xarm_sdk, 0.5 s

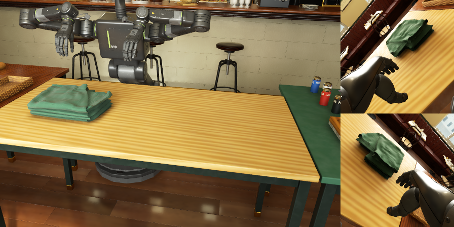R 396 -182 964, 1 0 -100, 100 8 1, 70, tips 15 4 124, 21 89 126, 4 89 126, -12 89 121, -27 90 109. L 373 148 955, 1 0 -100, -96 26 -1, 69, tips 15 -5 124, 21 -89 126, 4 -89 125, -12 -89 121, -28 -92 108. Base. Camera 1834 604 1339, -90 -15 -42, -17 98 2
right.set_servo_cartesian([395.9, -181.8, 963.9, 179.6, -0.1, 94.6])
right.set_gripper_position(620)
right.move_thumb(14.8, 3.9, 124.5)
right.move_index(20.9, 89.0, 125.8)
right.move_middle(3.9, 88.8, 125.6)
right.move_ring(-12.4, 89.4, 121.4)
right.move_little(-26.8, 89.5, 109.0)
left.set_servo_cartesian([372.6, 147.9, 955.3, -179.7, 0.3, -105.3])
left.set_gripper_position(614)
left.move_thumb(15.4, -4.7, 124.1)
left.move_index(21.0, -89.0, 125.5)
left.move_middle(3.9, -88.9, 125.1)
left.move_ring(-12.3, -89.4, 121.3)
left.move_little(-27.7, -91.7, 108.3)
base.move(0.0, 0.0, 0.0)

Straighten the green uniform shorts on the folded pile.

right.set_servo_cartesian([402.7, -181.7, 961.2, 180.0, -0.2, 94.6])
right.set_gripper_position(621)
right.move_thumb(14.9, 4.0, 124.5)
right.move_index(20.8, 88.4, 125.7)
right.move_middle(4.0, 88.3, 125.6)
right.move_ring(-12.4, 88.7, 121.4)
right.move_little(-27.1, 91.7, 108.9)
left.set_servo_cartesian([379.1, 147.8, 952.6, -180.2, 0.2, -105.4])
left.set_gripper_position(615)
left.move_thumb(15.4, -5.0, 124.1)
left.move_index(20.9, -88.3, 124.8)
left.move_middle(3.9, -88.3, 125.1)
left.move_ring(-12.3, -89.6, 121.3)
left.move_little(-27.6, -91.8, 108.3)
base.move(1.4, 0.1, 0.0)
